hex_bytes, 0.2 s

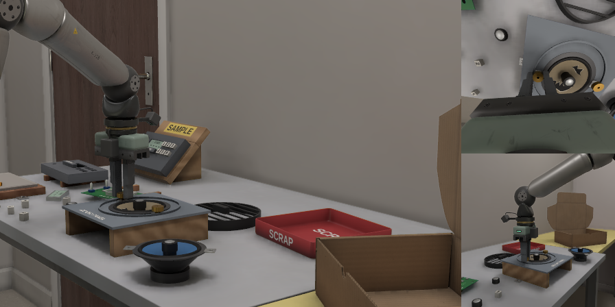R -222 330 1545, 0 100 0, 80 0 -60, 21. Camera 408, 0 16 99, 100 0 0

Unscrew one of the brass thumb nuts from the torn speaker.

800801800800801758FFF
